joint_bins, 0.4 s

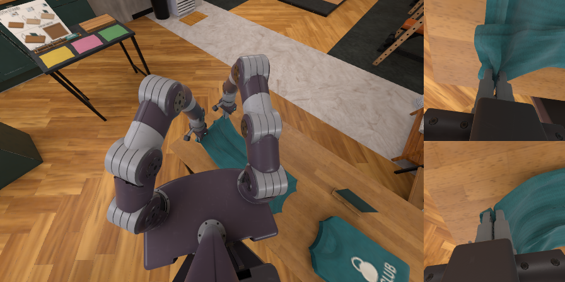R joints 3 55 1 92 0 31 53, 517 -215 145, 1 0 -100, -84 -55 -1, 7. L joints -33 40 20 97 0 25 -23, 394 -27 146, -1 1 -100, -83 -55 0, 8. Torso joints 826. Base. Camera 6 -15 862, 44 -10 -89, -21 -98 0

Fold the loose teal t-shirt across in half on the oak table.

138 97 131 156 128 128 118 21 112 105 125 143 129 139 143 22 128 128 128 128
